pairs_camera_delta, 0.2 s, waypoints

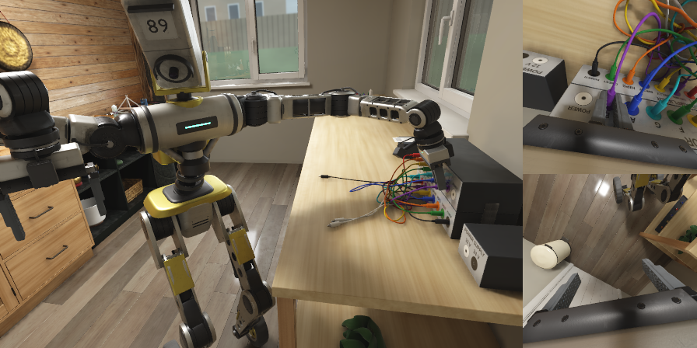R -340 77 512, 6 92 38, 83 -26 49, 110. L 500 28 838, 38 88 29, 21 -38 90, 12. Base. Camera 507, -6 -92 -38

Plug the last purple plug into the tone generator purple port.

R: position x=+0 y=+0 z=+0 | L: position x=+0 y=+0 z=+0 rotation rx=+0.1 ry=-0.2 rz=+0.1 grip=-12 | base forward=+0 left=+0 turn_left=+0.0
